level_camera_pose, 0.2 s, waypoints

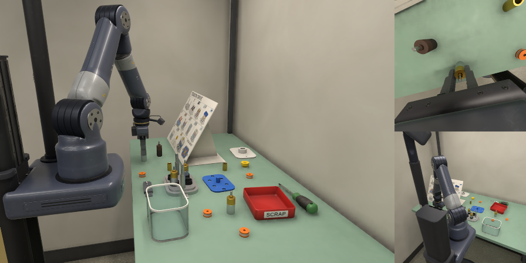R -238 411 1159, 0 100 0, 23 0 -97, 24. Base. Camera 1276, 0 27 96, 100 0 0
R441603540500600500523500403024 B500500500

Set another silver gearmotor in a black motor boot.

R441601539500600500523500403000
